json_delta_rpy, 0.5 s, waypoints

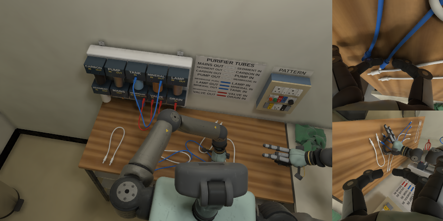R 411 -339 248, 14 70 -70, 1 71 71, 18, tips 0 -18 128, 23 102 129, 0 17 130, -23 102 130. L 444 -138 2, -18 -20 -96, 94 -31 -11, 17, tips 0 18 128, 23 -102 129, 0 -17 130, -23 -103 129. Base. Camera -131 87 1329, 56 8 -83, 17 -99 2

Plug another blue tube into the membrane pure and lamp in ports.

{"right": {"position": {"x": 0.8, "y": 0.3, "z": 0.3}, "rotation": {"roll": -0.8, "pitch": -0.4, "yaw": 0.0}, "thumb": {"thumb_x": 0.0, "thumb_y": -0.3, "thumb_z": 0.1}, "index": {"index_x": 0.0, "index_y": 0.1, "index_z": -0.1}, "middle": {"middle_x": 0.0, "middle_y": 0.1, "middle_z": -0.1}, "ring": {"ring_x": 0.0, "ring_y": 1.1, "ring_z": -0.7}}, "left": {"position": {"x": -0.4, "y": 0.0, "z": -1.0}, "rotation": {"roll": -0.1, "pitch": 0.0, "yaw": -0.1}, "grip": 0.06, "thumb": {"thumb_x": 0.0, "thumb_y": -4.4, "thumb_z": 0.9}, "index": {"index_x": 0.0, "index_y": -0.6, "index_z": -0.5}, "middle": {"middle_x": 0.0, "middle_y": 5.0, "middle_z": 0.0}, "ring": {"ring_x": 0.0, "ring_y": 0.8, "ring_z": 0.5}}, "base": {"forward": 0.0, "left": 0.1, "turn_left": 0.0}}
